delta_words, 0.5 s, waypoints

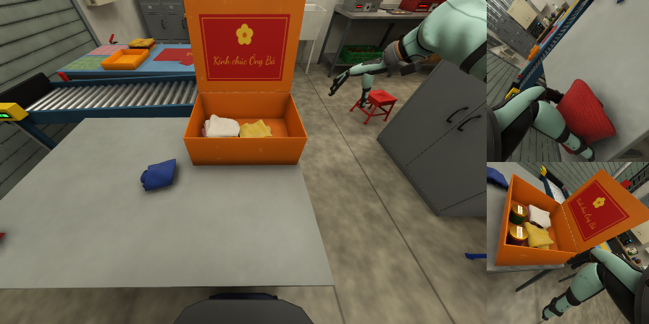R 308 251 457, 0 100 0, -67 0 74, 81, tips 13 -8 104, 18 86 105, 3 87 106. L -698 443 76, 0 100 0, 6 0 -100, 81, tips 13 11 103, 18 -89 104, 3 -90 105. Base. Head 0 36. Camera 474, 0 77 64, 100 0 0

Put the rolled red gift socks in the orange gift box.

R right 0t500500500i500500500 L down 10t500500500i500500501m500500500 B500500500
